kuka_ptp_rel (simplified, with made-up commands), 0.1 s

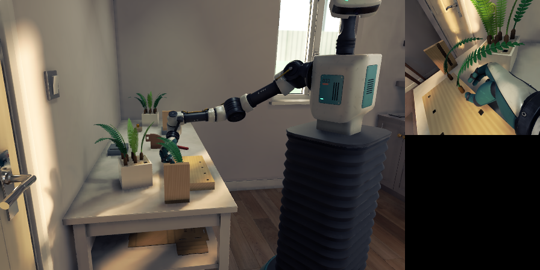R joints 27 51 47 106 -77 -23, 466 -479 831, 0 79 -61, 100 -1 -1, 25, tips 15 27 124, 24 67 126, 6 67 125, -10 40 66, -21 39 60. Torso joints 330. Base. Camera 1123 493 1269, -62 -74 -26, -77 64 1

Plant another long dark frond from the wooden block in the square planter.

PTP_REL {A1 -1.79, A2 -0.10, A3 2.53, A4 0.44, A5 1.59, A6 1.02}
GRIP(25.2)
